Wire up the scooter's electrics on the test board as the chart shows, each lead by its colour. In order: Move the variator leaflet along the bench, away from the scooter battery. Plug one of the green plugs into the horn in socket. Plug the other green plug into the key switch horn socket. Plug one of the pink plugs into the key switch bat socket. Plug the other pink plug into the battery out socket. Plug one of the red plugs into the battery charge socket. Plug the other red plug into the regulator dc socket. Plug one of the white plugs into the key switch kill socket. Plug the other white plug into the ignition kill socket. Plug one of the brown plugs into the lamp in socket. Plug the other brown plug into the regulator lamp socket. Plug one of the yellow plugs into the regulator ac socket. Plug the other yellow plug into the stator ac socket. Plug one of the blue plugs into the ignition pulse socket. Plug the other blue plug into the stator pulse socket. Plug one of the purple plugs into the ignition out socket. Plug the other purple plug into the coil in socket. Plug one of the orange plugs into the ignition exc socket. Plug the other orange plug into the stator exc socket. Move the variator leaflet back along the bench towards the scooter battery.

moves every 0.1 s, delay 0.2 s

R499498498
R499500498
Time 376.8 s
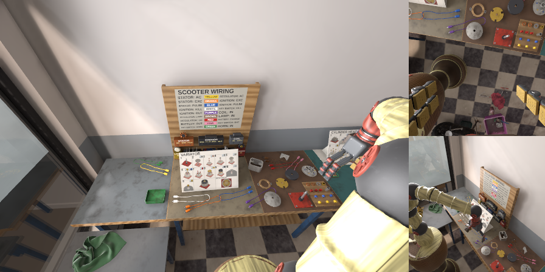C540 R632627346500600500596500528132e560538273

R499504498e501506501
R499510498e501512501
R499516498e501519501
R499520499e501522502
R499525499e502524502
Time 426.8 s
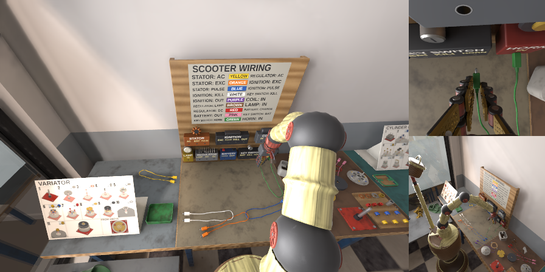C541 R587691412499598522600500506011e564559319

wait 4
R499498498
hold
hold
R499498498
hold
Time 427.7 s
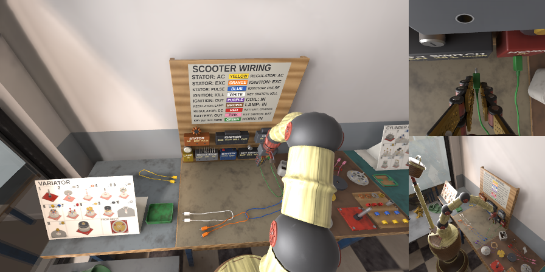C541 R587692413499598522600500507011e564559319

hold
R499498503500499500500
R499498507500498500500
R498498510500498500500
R499498511
R499497511501499500500
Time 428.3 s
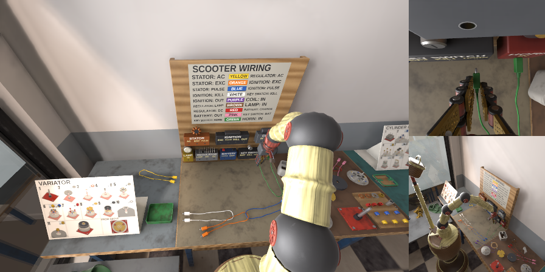C540 R587692415498598522600500508011e564560321

R499497511502499500500
R498498512
R498499515503500500500
R498499518504500500500
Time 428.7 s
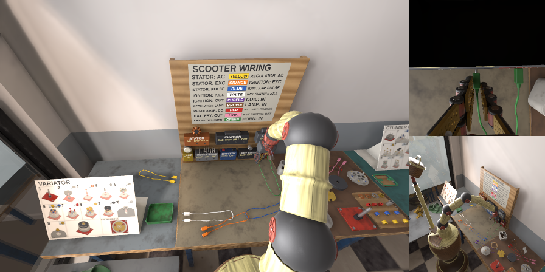C540 R587692419498597522600500509011e564562324

R498499518
R498499519
R498499517
R499499508504500500500
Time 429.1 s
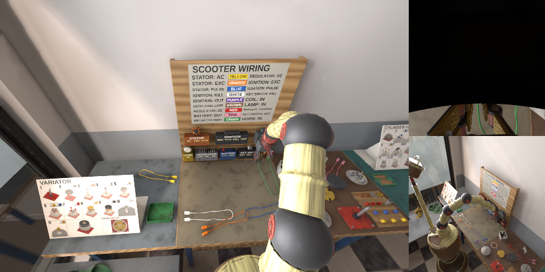C540 R586692424498598521600500509011e564564329

R499498499502500500500
R499498497
R499498497501500500500
hold
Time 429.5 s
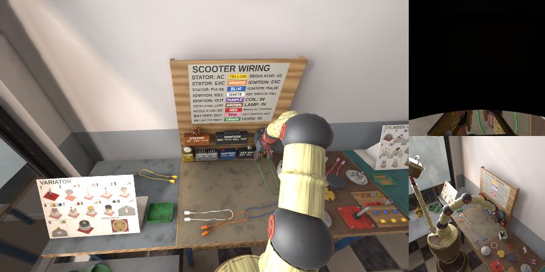C540 R586692421498598522600500509011e564563325

hold
R498498498500500500512
hold
hold
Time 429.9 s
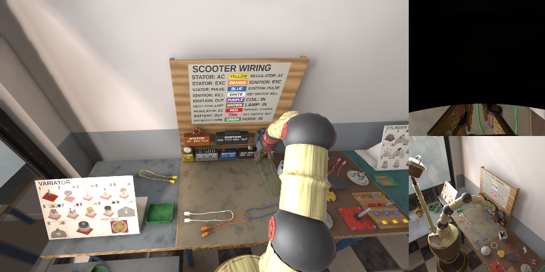C541 R587692420498597522600500509011e564562324

hold
hold
hold
hold
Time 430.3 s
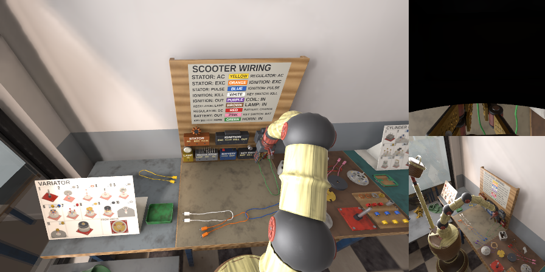C541 R586692420498598522600500509021e564562323

hold
R500496498
R500493496
R500488491
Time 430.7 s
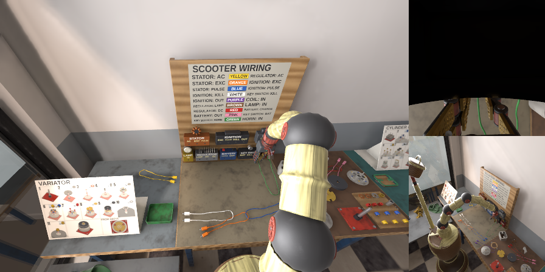C541 R586691420498598522600500509023e564562323

R500484484
R503479478500501500500
R509476475500503500500
R517476477500506500500
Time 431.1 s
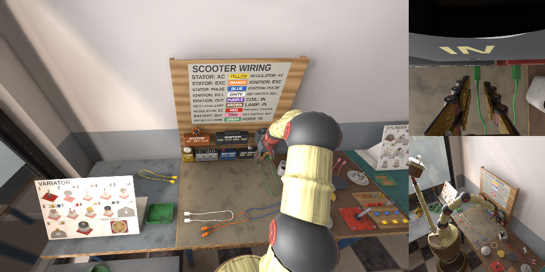C541 R587686415498597522600500509023e563557318

R526480484500510500500
R534483493499515500500
R541486502499518500500
R545487507499520500500
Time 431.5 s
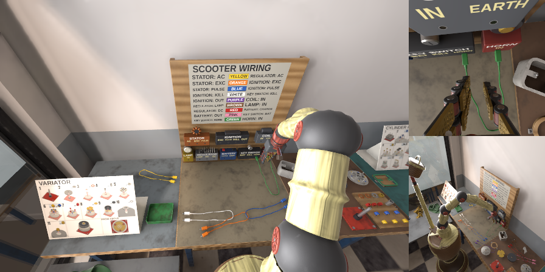C540 R597678409501597522600500496023e565553312

R547488508499520499500
R547487508500520499500
R546488507500520499500
R546487507500520500500
